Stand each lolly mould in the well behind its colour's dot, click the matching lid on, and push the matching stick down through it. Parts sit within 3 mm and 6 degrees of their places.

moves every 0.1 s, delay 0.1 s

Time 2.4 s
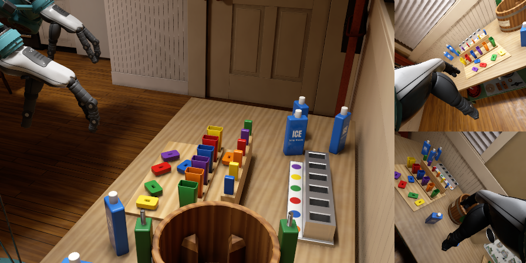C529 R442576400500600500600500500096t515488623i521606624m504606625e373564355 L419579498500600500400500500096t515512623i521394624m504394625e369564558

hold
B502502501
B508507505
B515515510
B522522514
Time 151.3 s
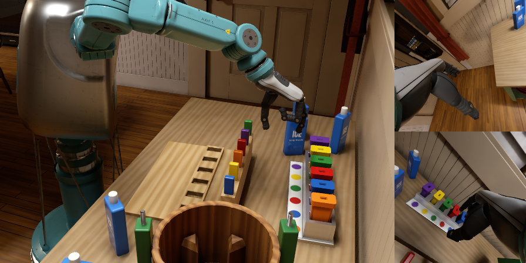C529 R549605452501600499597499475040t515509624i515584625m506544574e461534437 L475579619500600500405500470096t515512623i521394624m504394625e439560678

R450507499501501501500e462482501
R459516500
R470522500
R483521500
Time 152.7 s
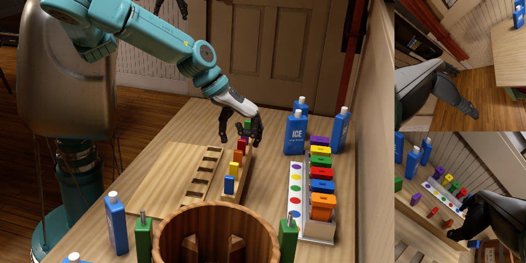C529 R527615451500600500597500474039t515509624i515584625m506543574e445529435 L474579620500600500405500470096t515512623i521394624m504394625e438560678

R501526500t500511500i500488500
R501520500t500509500i500495500
R500511500t500502500i500496500
Rt500502500
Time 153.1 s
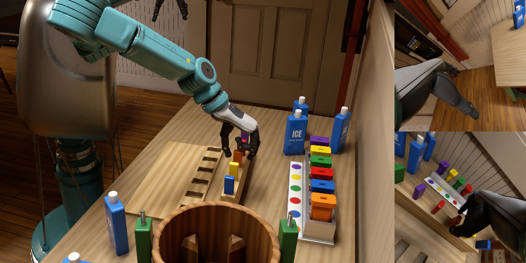C529 R527625452500600500597500476023t515521624i515573625m506543574e448536431 L475579619500600500405500470096t515512623i521394624m504394625e438560678

hold
Rt501508499i501491499m500500498
Rt500504500i500497500m500500501
Rt500504500i500496500m500500501
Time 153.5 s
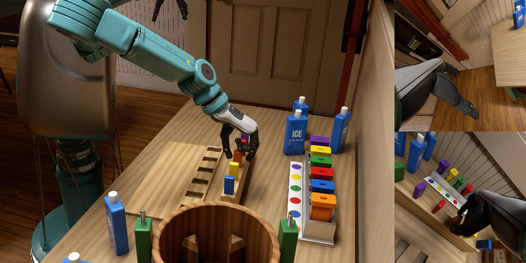C529 R527625451500600500597500476016t515524624i515567625m506543573e448537431 L475579619500600500405500470096t515512623i521394624m504394625e438560678

Rt500503500i500497500
Rt500504500i500496500
Rt500504500i500496500
Rt500499500i500496500
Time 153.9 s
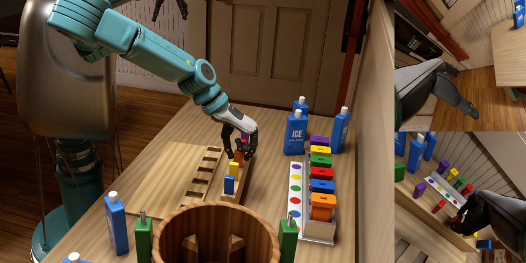C529 R527625451500600500597500476011t515527624i515564625m506543574e448537431 L474579619500600500405500470096t515512623i521394624m504394625e438560678

Ri500496500
Rt500501500i500499500
Rt500508499i500496499m500500499
Rt501514497i501492497m500500497
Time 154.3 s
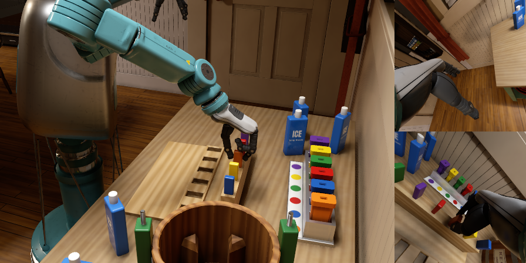C529 R527625451500600500597500476011t515526625i515562625m506543574e448537431 L475579619500600500405500470096t515512623i521394624m504394625e438560678

R500499500t501515496i502488496
R500489500m500500497
R500478500t501514496i502488496m500500497
R500469500m500500497
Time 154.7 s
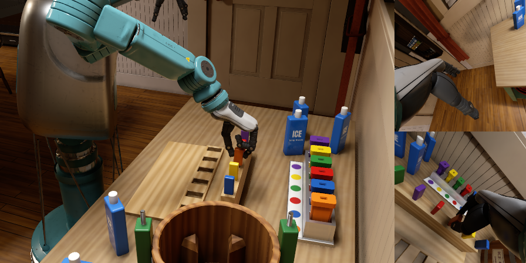C529 R527622451500600500597500476008t515529624i516561625m506544571e447536432 L475579619500600500405500470096t515512623i521394624m504394625e438560678

R500464500m500500497
R500462500m500500497
R502462498
R509460492m500500497
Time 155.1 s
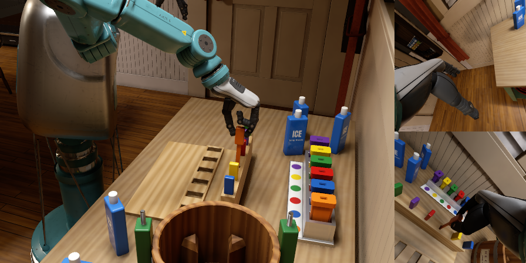C529 R527607451500600500597500476008t515529624i516561625m507544567e443525437 L475579620500600500405500470096t515512623i521394624m504394625e439560678

R518458484
R526462477m500500497
R531467474
R533472471500499500500
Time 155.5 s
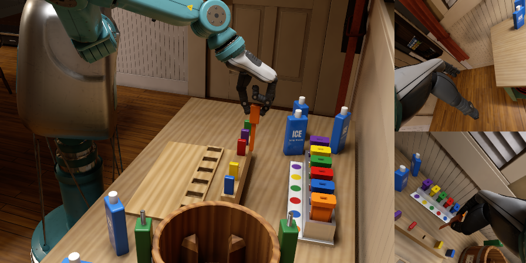C529 R536590444500600500597500476008t515529624i516561625m507544564e442522439 L474579620500600500405500470096t515512623i521394624m504394625e438560678

R535474469m500501499
R537479467
R539484466
R538492466
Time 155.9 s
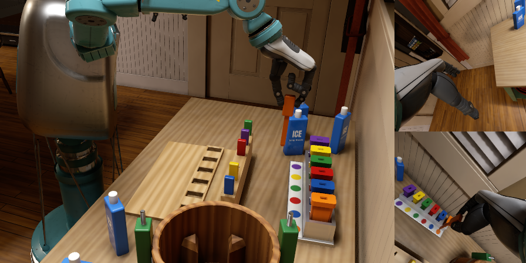C529 R551579431500600501597501477008t515529624i516561625m507545563e453530436 L474579619500600500405500470096t515512623i521394624m504394625e438560678

R535499467
R532509471499500499500
R528520475
R520522483
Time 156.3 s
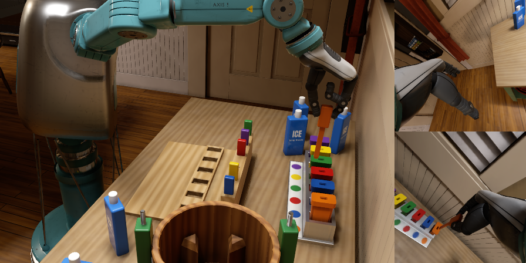C529 R565581418499600501597501477008t515529624i516561625m507545563e471538440 L474579620500600500405500470096t515512623i521394624m504394625e438560678

R510518491
R503511498
R501506500
R501503500
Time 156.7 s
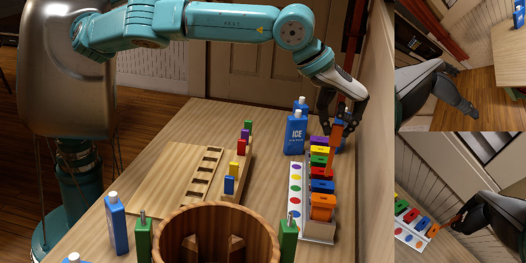C529 R569588414500600500597500477008t515529624i516561625m507545563e478543442 L474579619500600500405500470096t515512623i521394624m504394625e439560678

hold
hold
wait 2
R500512500500500499500
R500523500
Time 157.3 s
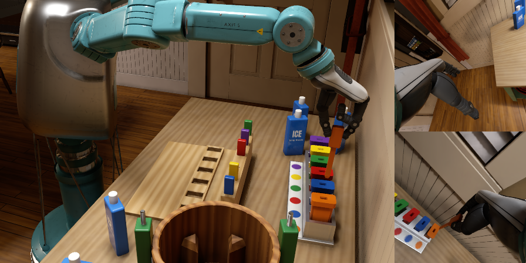C529 R569588414500600500597500477008t515529624i516561625m507545563e478543442 L475579619500600500405500470096t515512623i521394624m504394625e438560678

R499528500500501499500
R499526500500501498500e497505494
R500521500
R500516500
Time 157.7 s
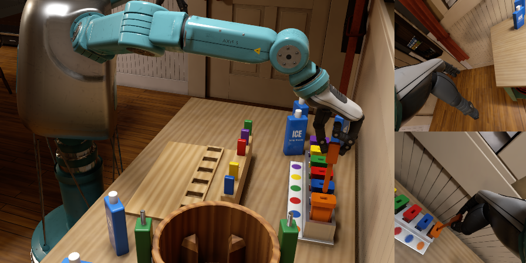C529 R569599414502600500597498476008t515529624i516561625m507545563e476546439 L475579619500600500405500470096t515512623i521394624m504394625e438560678

R500517500
R500520500
R500524500
R500527500500501500500
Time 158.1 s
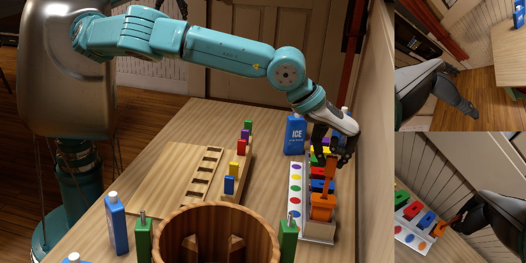C529 R569607414503600500597497476008t515529624i516561625m507545563e476549439 L475579619500600500405500470096t515512623i521394624m504394625e438560678

R500527500
R500525500
R500519499
R500512499
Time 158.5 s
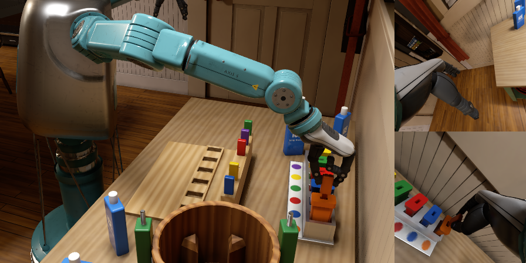C529 R569618414502600500597498475008t515529624i516561625m507545563e478553438 L475579620500600500405500470096t515512623i521394624m504394625e438560678

hold
R499503500
hold
hold
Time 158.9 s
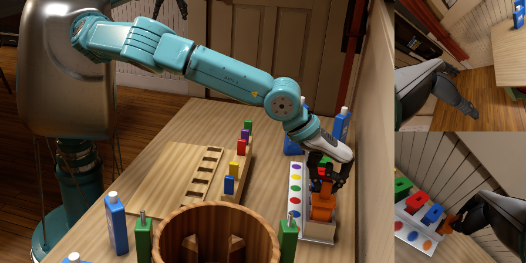C529 R569620414503600500597497475008t515530624i516561625m507545563e478554438 L474579620500600500405500470096t515512623i521394624m504394625e438560678

R500502500t501510497i502491497
R500500500t500503499i500497499
Rt500499500i500501500
Rt500499500
Rt500498500i500502500
R500499499t500498500i500502500
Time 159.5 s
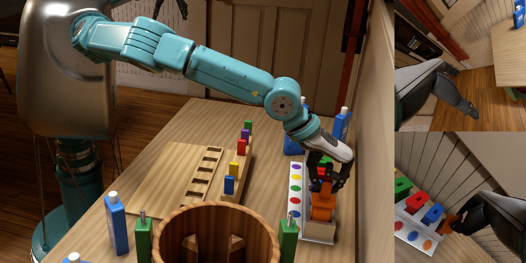C529 R569620414503600500597497475011t515528624i516563625m507545563e478554438 L474579620500600500405500470096t515512623i521394624m504394625e438560678

R500490499t500494500i500507500m500500502
R500478501t500495500m500499505
R498468506t500497500m500500506
R494464512m500500506
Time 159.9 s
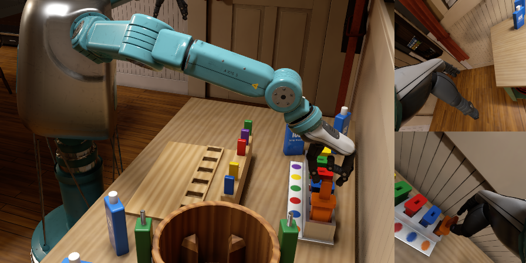C529 R569614414503600500597497475019t515523624i516569625m507544566e477552438 L475579619500600500405500470096t515512623i521394624m504394625e438560678

R488466523m499500506e481473497
R482471534500500501500e477466500
R477478541m500499503e477463504
R475485543e479463508
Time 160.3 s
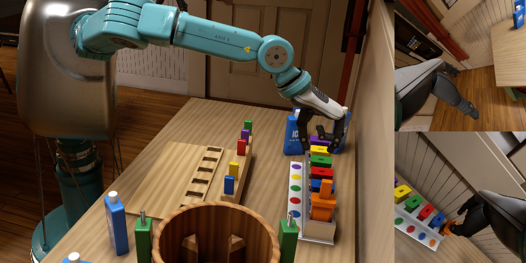C529 R564601426503600500597497475019t515523624i516570625m506544573e469541437 L475579620500600500405500470096t515512623i521394624m504394625e439560678

R475492545m500500501e483464513
R475496546e487465517
R475500546501500502500e490468519
R475503546501501502500e491480512
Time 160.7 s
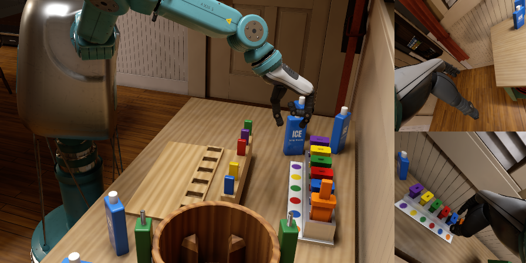C529 R553597445502600500597498475019t515523624i516570625m506543574e461525443 L475579619500600500405500470096t515512623i521394624m504394625e439560678

R475507546e491493502
R476510546e494498500
R477514545501500501500e500504497
R478518542e506507497
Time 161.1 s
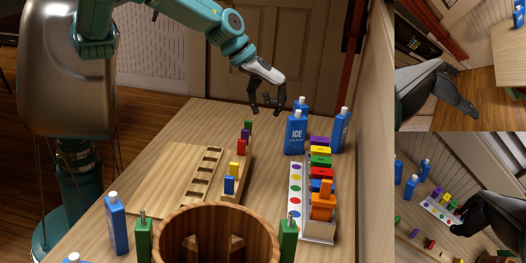C529 R542601464501600500597499474019t515523624i516570625m506543574e457519446 L474579619500600500405500470096t515512623i521394624m504394625e439560678

R482524534e512509497
R487528525
R493524514
R497517505
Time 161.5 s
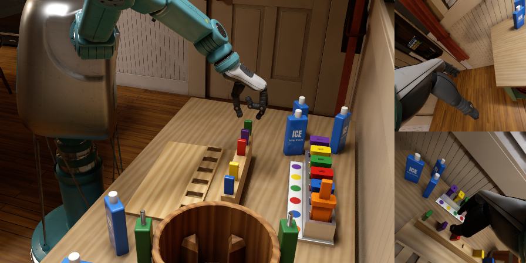C529 R535611478501600500597500474019t515523624i516570625m506543574e462523444 L475579619500600500405500470096t515512623i521394624m504394625e438560678

R499509501
R500505500
hold
hold
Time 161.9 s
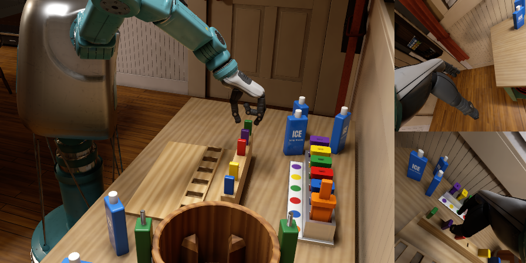C529 R534614478500600500597500474019t515523624i516570625m506543574e465526443 L474579619500600500405500470096t515512623i521394624m504394625e438560678

R500500500
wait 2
R499512500
R499523500
R499525500499500501500
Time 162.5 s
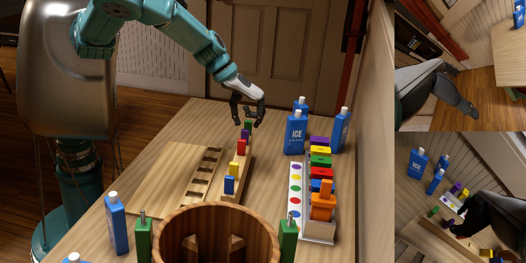C529 R534618478500600500597500474019t515523624i516570625m506543574e465528442 L474579620500600500405500470096t515512623i521394624m504394625e438560678

R500520500
R500511500e505507499
R500504500e501501500
Re500499500
